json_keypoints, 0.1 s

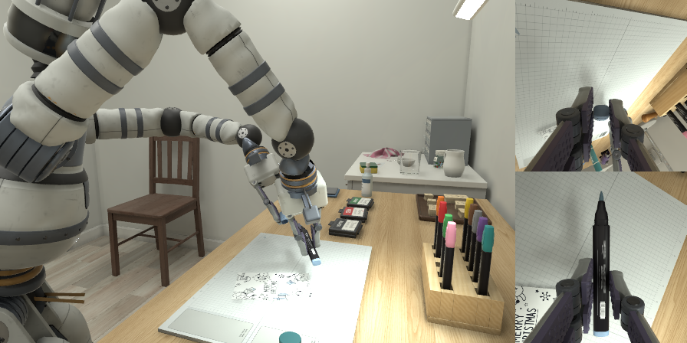R 483 -267 73, 31 28 -91, 92 -33 21, 16. L 496 -125 86, 7 -69 -72, 82 -37 43, 15. Camera 134 -837 339, 38 90 -19, 92 -39 -2
{"right": {"points": [445.2, -300.8, 181.4, 466.2, -260.8, 68.8, 498.8, -272.6, 76.3]}, "left": {"points": [487.8, -42.6, 172.9, 510.4, -131.5, 93.6, 481.5, -118.4, 78.4]}}

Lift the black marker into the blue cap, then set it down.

{"right": {"points": [442.9, -298.9, 180.6, 470.0, -259.1, 70.1, 489.0, -263.7, 75.0]}, "left": {"points": [501.0, -45.8, 169.3, 514.1, -133.5, 87.7, 495.3, -129.0, 82.3]}}
